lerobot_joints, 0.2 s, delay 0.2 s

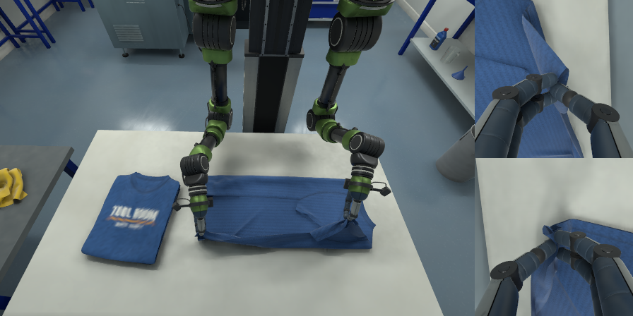R joints 10 -3 116 25 -50 148, 591 -260 879, 46 1 -89, -85 -27 -45, 0, tips 0 -5 146, 12 9 147, -12 9 147. L joints 7 -3 131 21 -64 152, 552 237 958, 46 0 -89, 84 -34 44, 0, tips 0 4 144, 12 -5 147, -12 -1 146. Torso joints 581. Base. Camera 844 -125 1677, -58 -2 -81, -3 100 0
{"right_j1.pos": 9.7, "right_j2.pos": -2.7, "right_j3.pos": 115.7, "right_j4.pos": 25.0, "right_j5.pos": -50.0, "right_j6.pos": 147.5, "right_grip.pos": 0, "right_thumb_x.pos": 0.0, "right_thumb_y.pos": -5.4, "right_thumb_z.pos": 146.0, "right_index_x.pos": 11.5, "right_index_y.pos": 8.8, "right_index_z.pos": 146.9, "right_middle_x.pos": -11.5, "right_middle_y.pos": 8.8, "right_middle_z.pos": 147.1, "left_j1.pos": 7.4, "left_j2.pos": -3.3, "left_j3.pos": 131.0, "left_j4.pos": 21.4, "left_j5.pos": -64.2, "left_j6.pos": 151.9, "left_grip.pos": 0, "left_thumb_x.pos": 0.0, "left_thumb_y.pos": 4.3, "left_thumb_z.pos": 143.8, "left_index_x.pos": 11.5, "left_index_y.pos": -4.6, "left_index_z.pos": 146.9, "left_middle_x.pos": -11.5, "left_middle_y.pos": -1.0, "left_middle_z.pos": 145.8, "t1.pos": 581.0, "forward.pos": 0.0, "left.pos": 0.0, "turn_left.pos": 0.0}

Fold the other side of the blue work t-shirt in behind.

{"right_j1.pos": 10.4, "right_j2.pos": -7.3, "right_j3.pos": 116.1, "right_j4.pos": 30.2, "right_j5.pos": -42.3, "right_j6.pos": 141.3, "right_grip.pos": 0, "right_thumb_x.pos": 0.0, "right_thumb_y.pos": 12.6, "right_thumb_z.pos": 136.5, "right_index_x.pos": 11.5, "right_index_y.pos": -4.4, "right_index_z.pos": 141.4, "right_middle_x.pos": -11.5, "right_middle_y.pos": -5.5, "right_middle_z.pos": 141.3, "left_j1.pos": 8.5, "left_j2.pos": -14.5, "left_j3.pos": 134.1, "left_j4.pos": 26.0, "left_j5.pos": -52.5, "left_j6.pos": 144.9, "left_grip.pos": 0, "left_thumb_x.pos": 0.0, "left_thumb_y.pos": -9.1, "left_thumb_z.pos": 136.7, "left_index_x.pos": 11.5, "left_index_y.pos": 7.7, "left_index_z.pos": 141.2, "left_middle_x.pos": -11.5, "left_middle_y.pos": 9.1, "left_middle_z.pos": 140.8, "t1.pos": 581.0, "forward.pos": -0.2, "left.pos": 0.0, "turn_left.pos": 0.0}
